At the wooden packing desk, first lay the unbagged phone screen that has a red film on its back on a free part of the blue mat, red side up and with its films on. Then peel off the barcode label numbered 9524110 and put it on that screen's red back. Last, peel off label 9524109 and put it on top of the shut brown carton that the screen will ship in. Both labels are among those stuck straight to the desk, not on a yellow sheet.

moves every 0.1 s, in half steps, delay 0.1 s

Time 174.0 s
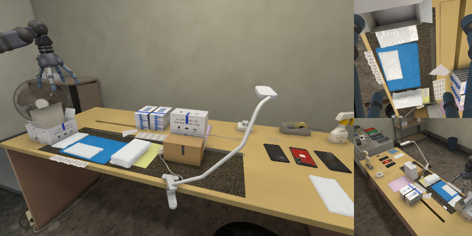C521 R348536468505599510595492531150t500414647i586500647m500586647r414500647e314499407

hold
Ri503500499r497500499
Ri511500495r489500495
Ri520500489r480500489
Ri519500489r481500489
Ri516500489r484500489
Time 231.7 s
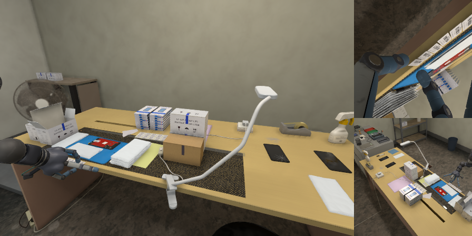C521 R394610397519570569519429567020t500482647i612500632m500518647r386500629e356519374

R503506513
R502502511
R503500507
R502500502
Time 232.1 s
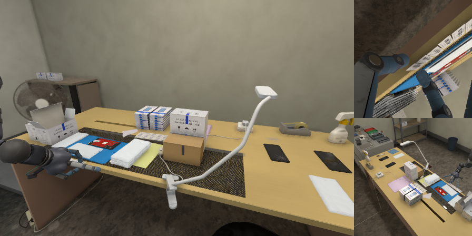C521 R395611399519570568519429568020t500482647i612500632m500518647r386500629e355519375

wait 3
Rt500503500i503500497m500496500
Rt500505500m500495500
Rt500505500m500494500
Rt500505500m500494500
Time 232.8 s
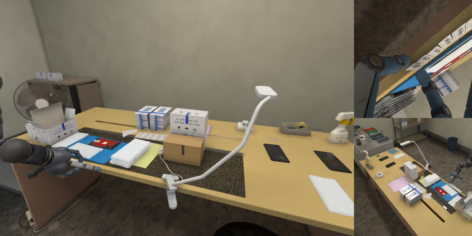C521 R395611399519570568519429568013t500485647i611500632m500514647r386500629e355519375

Rt500505500m500494500
Rt500505500m500494500
Rt500505500m500494499
Rt500505500
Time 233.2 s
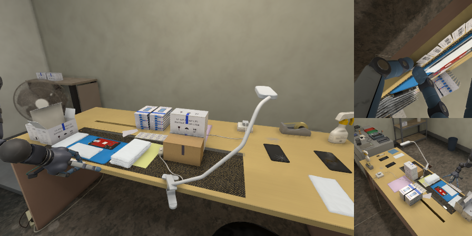C521 R395611399519570568519429568001t500491647i611500632m500508647r386500629e355519375

Rt500506496i503500497m500489493r501500501
Rt500517487i501500499m500472479r505500504
Rt500527477i498500502m500459462r506500505
Rt500529476i495500504m500458459r506500505
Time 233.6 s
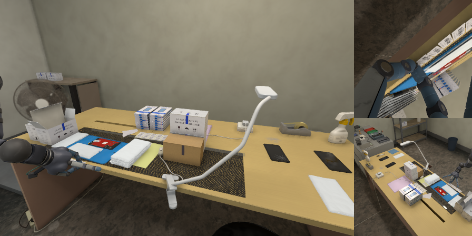C521 R395611400519570568519429568000t500494645i610500634m500506646r388500632e355519376

Ri495500504m500459460r506500505
R500500498t500527478i495500504r506500505
R500498498i496500503r507500505
R502492502i497500502
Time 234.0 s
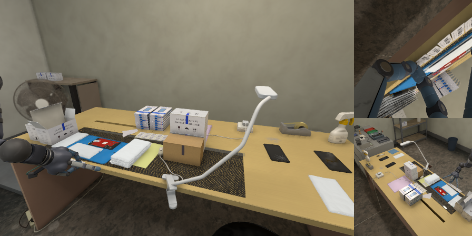C521 R395611399519570568519429568000t500496644i604500638m500505646r395500637e355519376

R502486509
R507480514498502502500i498500501r503500502
R511470523493502503500i498500501r504500502
R519460535487502503500i497500502r503500502
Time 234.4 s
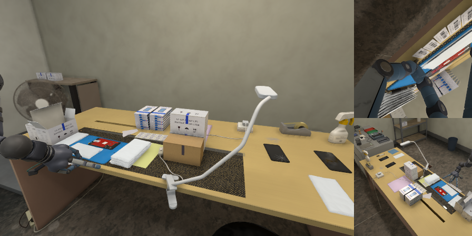C521 R396607401519572567520431569000t500496644i601500640m500505645r400500641e352519380

R527454545485504505500i496500502r502500501
R538450550485506505500r502500501
R549450548487504503500
R556450550490504500500i497500501r502500501
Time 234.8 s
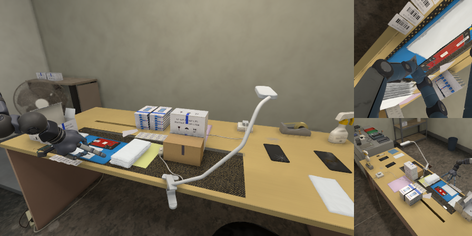C521 R403597410518580557524440576000t500496644i596500642m500505645r404500643e342518381

R565452550492504500500
R569452550494502501500i496500502r502500501
R575452550494500499500i496500502
R573454547494500499500
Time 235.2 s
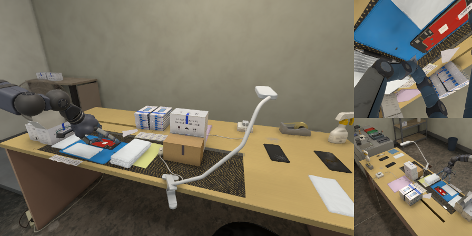C521 R417586421518584551526446580000t500496644i593500644m500505645r406500643e352519375

R571454547494500501500
R568456544494500501500
R559462538494500501500
R545472529
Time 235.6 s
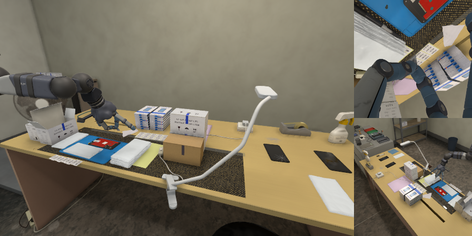C521 R432577431518587546526450583000t500496644i590500645m500505645r406500644e370518377

R530480521498500500500
R516488512
R507496506
hold
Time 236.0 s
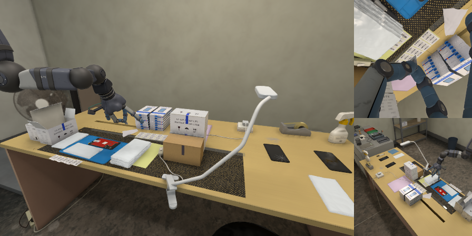C521 R438573435518587545526451583000t500496644i590500645m500505645r406500644e376517379

hold
hold
B500498500
B499491500
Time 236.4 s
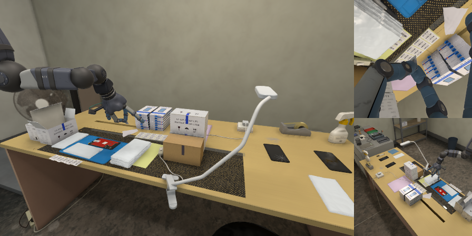C521 R438573435518587545526451583000t500496644i590500645m500505645r406500644e376517379

B499478500
R503498497 B498465500
B497455500
B497447500
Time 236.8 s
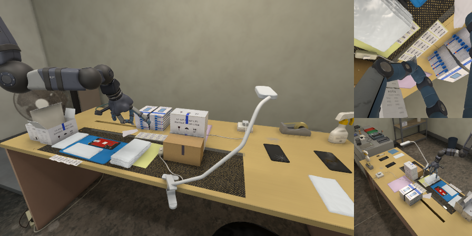C521 R451573430519587545526451583000t500496644i590500645m500505645r406500644e389517374

B497441500
B496437500
B496437500
B497440500
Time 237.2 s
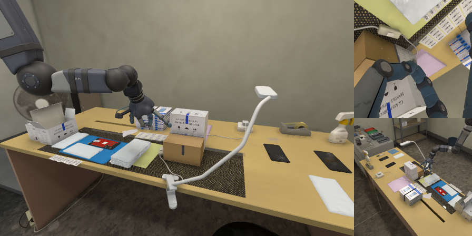C521 R476573420519587545526451583000t500496644i590500645m500505645r406500644e414517364

B497445500
B497452500
B498462500
B499474500
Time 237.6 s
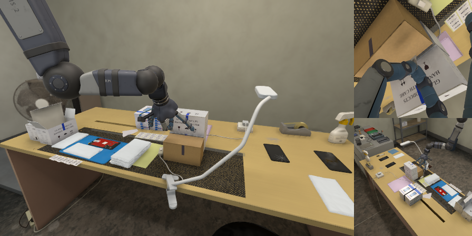C521 R497573412519587545526451583000t500496644i590500645m500505645r406500644e434517356

B499487500
hold
hold
Rt500526478m499459459r501500500
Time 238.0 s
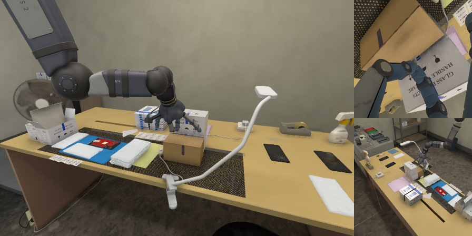C521 R499573411518587545526451583000t500496644i590500645m500505645r406500644e437517355

hold
Rt500526479r502500500
Rr503500501
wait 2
R508504502500500502500
R518510504
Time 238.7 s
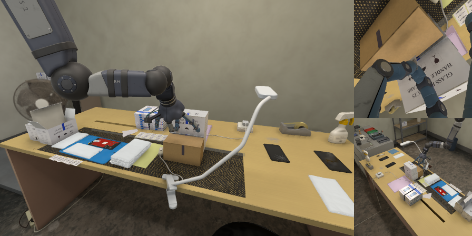C521 R500573411518587545526451583000t500496644i590500645m500505645r410500645e438516355

R525516508499498504500
R527524508497498505500
R529526509493500505500
R519528506488500506500
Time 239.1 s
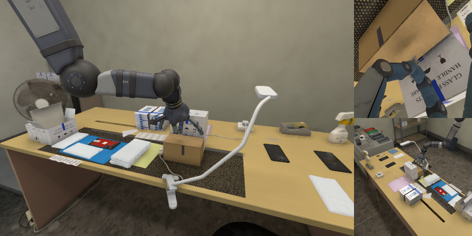C521 R505577413515589544527454585000t500496644i590500645m500505645r410500645e444514357

R510524502483500504500
R504520501476500505500t500520485m500466471
R500514500472502508500t500507496m500487492
R502510498469502509500t500499500m499500500
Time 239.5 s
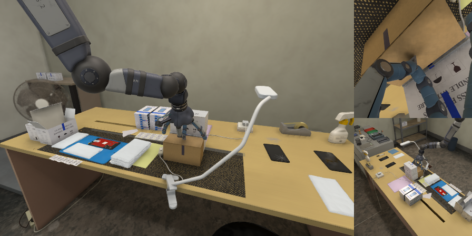C521 R507583413511595530529468590000t500495644i590500645m500505646r410500645e449512362

R500506498468500513500m500501500
R500504500470498516500t500500499
R502502500470500516500t500500499m500501499
R500504500472500516500
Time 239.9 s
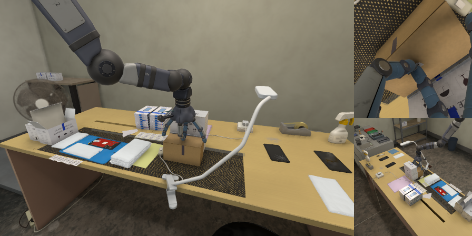C521 R507584412501600508531492595000t500493645i590500645m500507646r410500645e455507372

R500504502478500514500
R498502498484500509500
R497504497491500504500m500499500
R498508500496500501500
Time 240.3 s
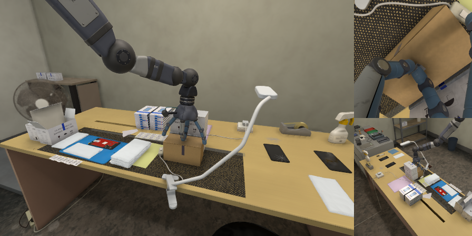C521 R507585411491599493530509595000t500493644i590500645m500508646r410500645e459502381

hold
R502504500498500500500
hold
hold
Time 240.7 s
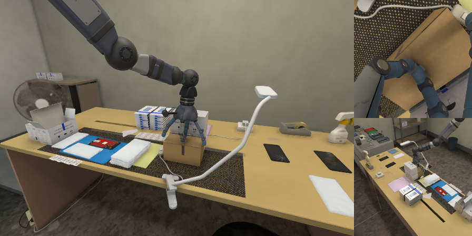C521 R507586411491599491530511595000t500492645i590500645m500506645r410500645e460501382

Rt500502499
hold
Rt500503499
R498506500
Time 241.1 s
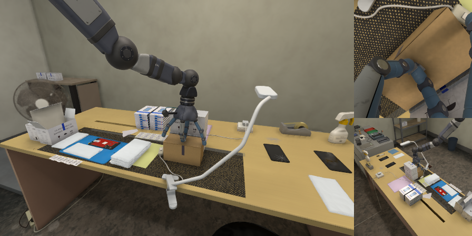C521 R507586411491599491530511595000t500492645i590500645m500506645r410500645e460501382

R498508500t500502498m500502501
R498508498t500502497m499504501
hold
Rm499506502
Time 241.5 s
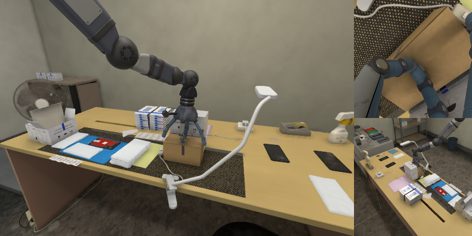C521 R507586412491599491530511595000t500490645i590500645m500505644r410500645e460500382

Rt500501498i502500499m499508503r498500499
R497502495t500497499i513500493m499512504r488500494
R497502493t500495501i514500492m499514505r486500492
R497502493t500492501i516500490m499517505r486500492
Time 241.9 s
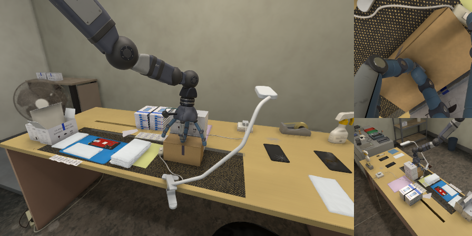C521 R507586411491599491530511595005t500488644i597500642m500509644r403500642e460501382

R496504491t500492502i512500491m499517505r487500491
R496504491t500490502i509500493m500518505r490500492
R496504491t500490502m500519505r494500494
R496504491t500490501m500520504r496500497
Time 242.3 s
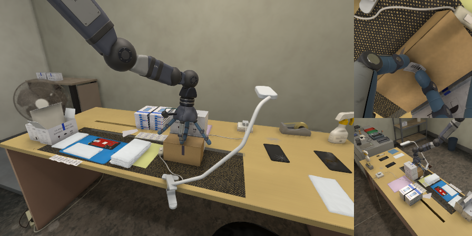C521 R507586410492599492530510595022t500479646i610500633m500518645r389500632e459502381

R494506490t500495501i504500496m500519504
R494506492t500499500i503500497m500516503
R494504492i503500497m500517503
R495504493i504500496m500516504
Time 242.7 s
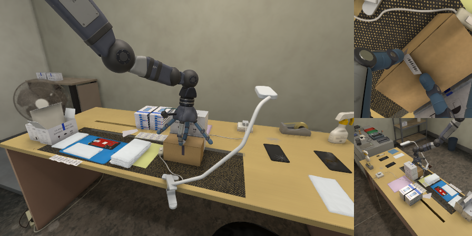C521 R506586408492599492530510595038t500473647i612500632m500526645r386500629e457503380

R495506493t500498500m500517503
R495506493
R495504493t500496500m500517503
R495504495t500496500m501517503
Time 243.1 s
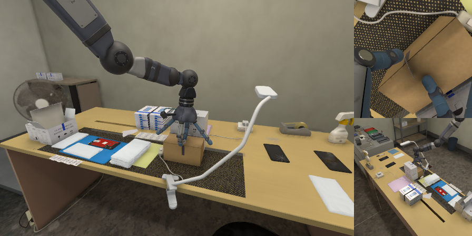C521 R506585407492599492530510595045t500471647i612500632m500532646r386500629e456504379

R495506495
R497506497t500499500m501514503
Rm501512504
hold
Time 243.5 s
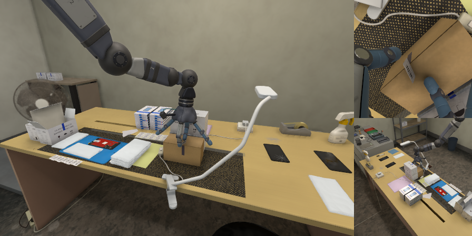C521 R505585406492599492530510595052t500468647i612500632m500536646r386500629e456504379

Rm501511504
Rm501511504
Rm501510504
hold
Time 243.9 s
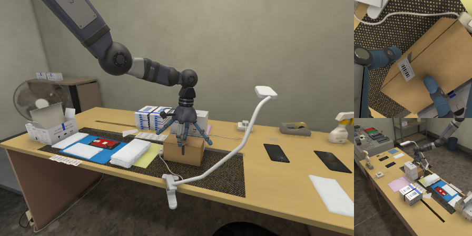C521 R506585406492599492530510595051t500468647i612500632m500534647r386500629e456504379

Rm500510503
hold
Rm500510503
Rm500509503
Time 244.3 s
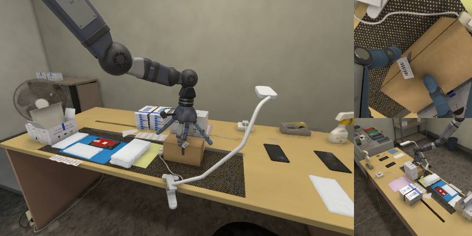C521 R506585407492599492530510595050t500468647i612500632m500534647r386500629e456504379

hold
hold
hold
Rm500508502
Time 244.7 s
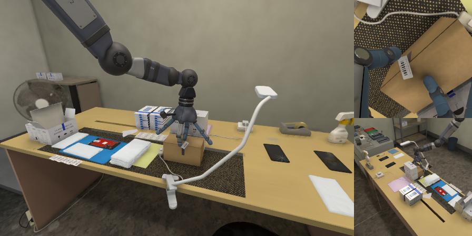C521 R506585407492599492530510595050t500468647i612500632m500534647r386500629e456504379

hold
hold
hold
Rm500507502
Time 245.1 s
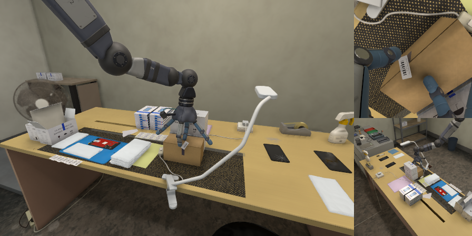C521 R506585407492599492530510595050t500468647i612500632m500534647r386500629e456504379

hold
hold
Rm501506502
hold
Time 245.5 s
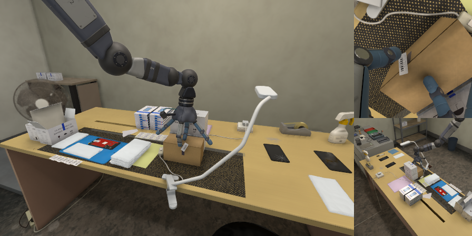C521 R506585407492599492530510595050t500468647i612500632m500534647r386500629e456504379

hold
Rm500505502
hold
hold
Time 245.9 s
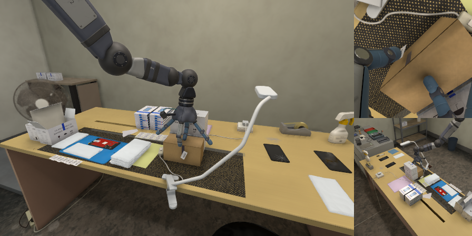C521 R506585407492599492530510595050t500468647i612500632m500534647r386500629e456504379

hold
Rm501504502
hold
hold
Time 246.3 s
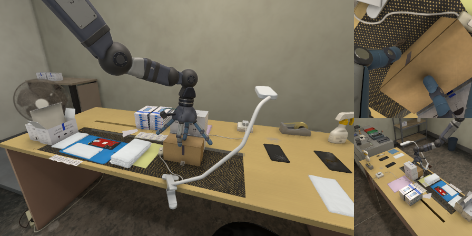C521 R506585407492599492530510595050t500468647i612500632m500533647r386500629e456504379

hold
hold
Rm500504502
hold
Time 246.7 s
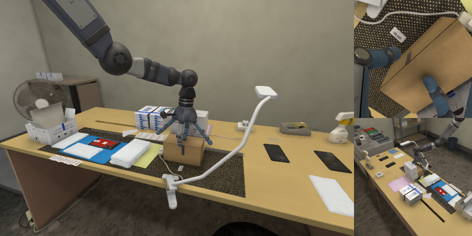C521 R506585407492599492530510595050t500468647i612500632m500533647r386500629e456504379

Rm500503502
R495506495
R495504495
R495502495500500498500
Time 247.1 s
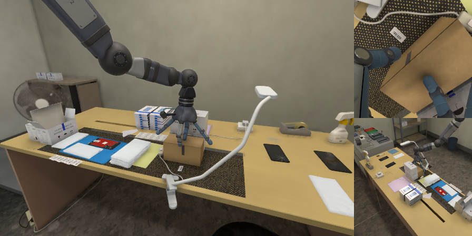C521 R506585407492599492530510595050t500468647i612500632m500534647r386500629e456504379

R497498493503500497500m501502501
R500496492506500493500t500503500i503500497m501495499
R503494488509500488500t500507500m500490498
R504494484511500486500t500509500m500487498
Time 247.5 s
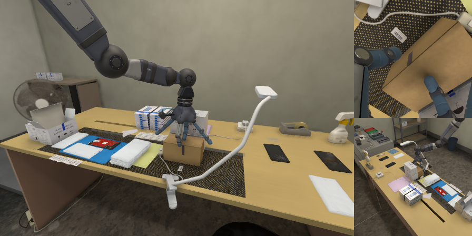C521 R506584405496600496531505595047t500469647i612500632m500533648r386500629e451508375

R504496482511500486500t500510500i503500497m500487499e468528443
R502498482511500488500t500511500m500487500e474524443
R494498480511500488500t500511500m500488500e475518455
R498502481515500489500t500505498i503500497m500493497
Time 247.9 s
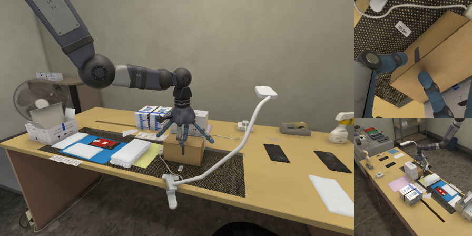C521 R506583401506600504530494595019t500482647i611500632m500518647r386500629e444514365

R501506476521500488500t500516492i501500499m500477487r503500503
R500508471527500492500t500502500i504500496m500498500r500500499
R496510474530498496500t500505498i503500497m500493497r501500500
R495506478529496500500t500506497i498500502m500491495r506500505
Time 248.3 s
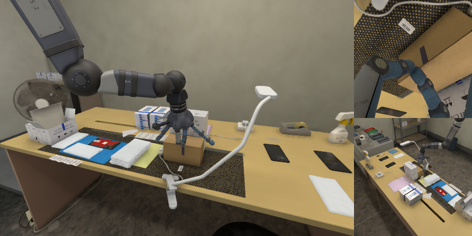C521 R506584397514597520530477593000t500491644i610500633m500506643r387500631e441515356

R488504483526498504500t500497502i505500496m500505503r498500499
R486502489520498504500t500498501i502500498m500503502r503500503
R489502493514498503500t500497503i505500495m500506504r497500497
R493500496508498502500t500503499i502500498m500497499r498500498
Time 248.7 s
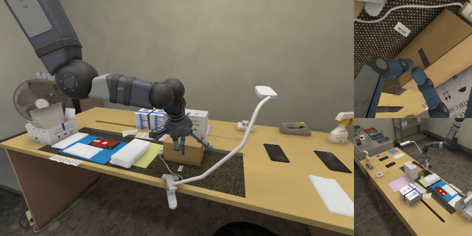C521 R504584394512592536529462588002t500490645i611500632m500508644r389500632e442515352

R496500499t500511494i497500502m500485491r502500501
Rt500499500i502500499m500502501r498500498
Rt500496502
hold
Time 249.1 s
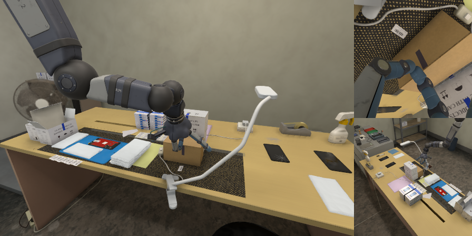C521 R503584394511592539529460587000t500492645i613500631m500507644r388500631e442515351

R500506500e502506500
R500518500e502518500
R500534500e500532500
R500546500e498540500
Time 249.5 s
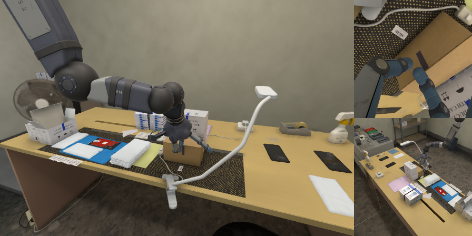C521 R503587394511592539529460587005t500489646i615500629m500510646r386500629e442519351

R500550500e498542502
R500546500e498542500
R500542500e500542500
R500540500e500542500
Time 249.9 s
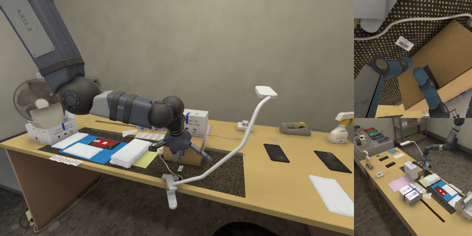C521 R503598394511592539529460587005t500489646i615500629m500510646r386500629e442529352

R500534500e502540498
R500522500e504532499
hold
hold
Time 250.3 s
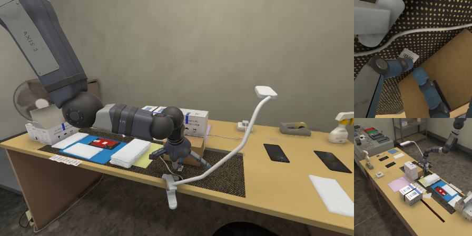C521 R503604394511592539529460587005t500489646i615500629m500510646r386500629e442535351

hold
hold
hold
R500502500
R500506502
